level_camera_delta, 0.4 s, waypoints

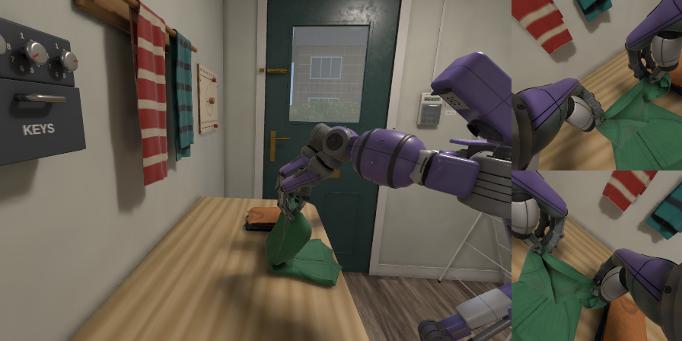R 118 268 831, 0 100 -5, -100 0 -5, 0, tips 16 44 122, 21 58 125, 4 58 125, -13 53 122. L 110 268 697, 2 99 10, 98 0 -21, 0, tips 18 -44 122, 23 -57 125, 4 -54 124, -13 -51 122. Base. Camera 449, 0 21 98, 100 -2 0

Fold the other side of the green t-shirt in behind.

R499500500t502521490i499483493m500492496r500500500 L499500500t501478489i497517493m500505497r500500500 B559499500
